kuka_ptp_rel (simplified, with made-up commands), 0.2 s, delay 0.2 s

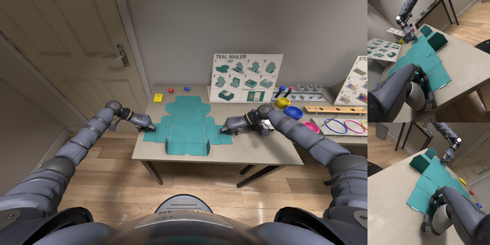R joints 42 52 -56 80 108 -65 -80, 499 -254 -1, 1 12 -99, 4 99 12, 17, tips 17 24 107, 18 69 107, 6 43 74, -10 40 66, -22 39 60. L joints 35 37 -36 76 90 -80 -78, 517 208 -1, 0 -12 -99, 4 99 -12, 17, tips 17 -24 107, 18 -69 107, 6 -43 74, -10 -40 66, -22 -39 60. Torso joints 702. Base. Head 0 53. Camera 124 0 606, 60 0 -80, 0 -100 0

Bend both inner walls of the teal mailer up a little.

R: PTP_REL {A1 2.13, A2 0.89, A3 -1.69, A4 1.83, A5 0.73, A6 0.34, A7 1.96}
R: GRIP(15.6)
R: SET_thumb({thumb_x 0.9, thumb_y 0.7, thumb_z -0.2})
L: PTP_REL {A1 0.68, A2 0.26, A3 0.14, A4 1.92, A5 0.05, A6 -0.65, A7 2.26}
L: GRIP(15.8)
L: SET_thumb({thumb_x 0.0, thumb_y -1.4, thumb_z 0.2})
